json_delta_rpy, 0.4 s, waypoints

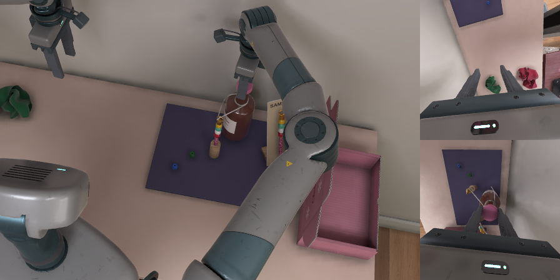R 729 -5 258, 1 0 -100, 96 26 1, 43. L 459 369 365, 0 0 -100, -95 -31 0, 60. Base. Camera -25 -303 1411, 43 22 -88, 55 -83 7

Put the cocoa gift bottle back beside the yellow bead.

{"right": {"position": {"x": 0.9, "y": -1.8, "z": -14.1}, "rotation": {"roll": 0.3, "pitch": 0.5, "yaw": -0.3}, "grip": 0.26}, "left": {"position": {"x": -0.2, "y": 0.8, "z": -0.2}}, "base": {"forward": 0.5, "left": -0.1, "turn_left": 0.0}}
